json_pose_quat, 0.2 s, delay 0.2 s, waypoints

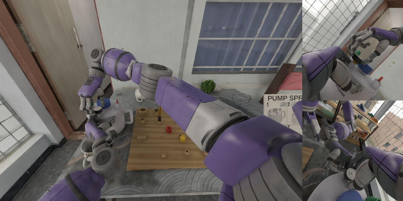R 613 -184 178, 0 1 -100, -37 93 2, 44, tips 15 17 124, 24 77 125, 7 76 125, -10 40 66. L 594 -200 132, 61 -78 -13, -79 -58 -20, 42, tips 15 -8 125, 15 -85 125, 6 -44 74, -10 -40 66. Base. Head -48 31. Camera 182 -66 443, 58 -64 -51, -74 -67 0
{"right": {"position": [0.613, -0.184, 0.178], "rotation": [0.000, 0.188, -0.982, -0.008], "gripper": 0.044, "thumb": [0.015, 0.017, 0.124], "index": [0.024, 0.077, 0.125], "middle": [0.007, 0.076, 0.125], "ring": [-0.010, 0.040, 0.066]}, "left": {"position": [0.594, -0.200, 0.132], "rotation": [0.230, 0.638, -0.397, 0.619], "gripper": 0.042, "thumb": [0.015, -0.008, 0.125], "index": [0.015, -0.085, 0.125], "middle": [0.006, -0.044, 0.074], "ring": [-0.010, -0.040, 0.066]}, "base": [0.000, 0.000, 0.000], "head": [-0.838, 0.535]}

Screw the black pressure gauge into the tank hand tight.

{"right": {"position": [0.613, -0.186, 0.179], "rotation": [0.002, 0.193, -0.981, -0.001]}, "left": {"position": [0.594, -0.201, 0.130], "rotation": [0.227, 0.641, -0.395, 0.617], "gripper": 0.041, "index": [0.013, -0.084, 0.125]}, "base": [0.000, 0.000, 0.001], "head": [-0.836, 0.535]}
